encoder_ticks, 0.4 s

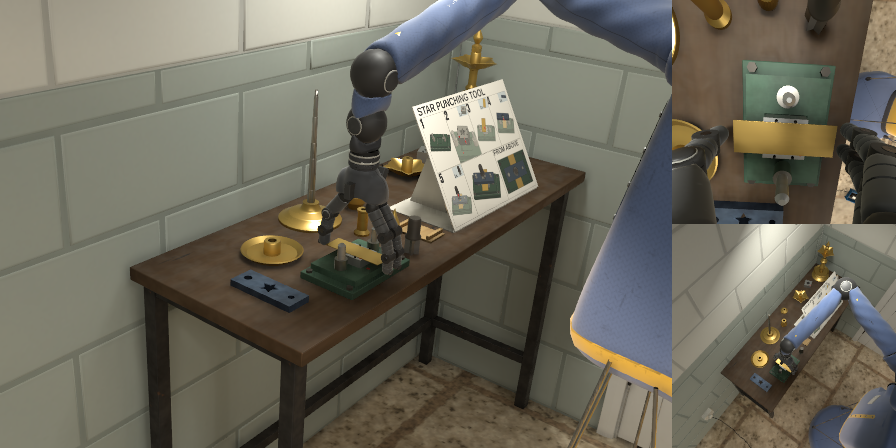R joints 105 17 -117 108 -65 6 -5, 681 12 53, 0 -1 -100, -100 -8 0, 146, tips 0 -85 177, 15 84 178, -15 84 178. Torso joints 680. Base. Camera -216 1115 741, 60 -69 -41, -74 -67 6
3241,2241,721,3282,1305,2121,1989,146,0,-85,177,15,84,178,-15,84,178,680,0,0,2048

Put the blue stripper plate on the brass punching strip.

3253,2245,730,3287,1296,2133,1992,146,0,-84,177,15,84,178,-15,84,178,680,0,0,2048
